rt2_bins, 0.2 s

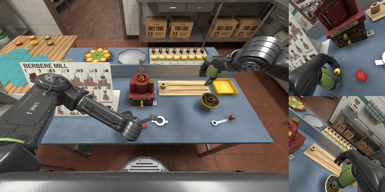R 452 -266 244, 0 0 -100, 100 1 0, 40, tips 15 20 124, 24 75 125, 6 74 125, -10 40 66, -21 39 59. L 335 75 14, 0 0 -100, -91 -42 0, 27, tips 16 -30 123, 23 -74 125, 6 -71 124, -9 -40 63, -21 -40 57. Base. Head 0 54. Camera 95 -2 611, 58 0 -81, 0 -100 0

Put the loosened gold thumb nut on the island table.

0 128 128 128 128 128 128 146 128 128 128 128 128 128 128 128 128 128 128 128 128 128 128 128 128 133 128 127 128 145 128 128 128 128 128 128 128 128 128 128 128 128 128 128 128 128 128 128 128 128
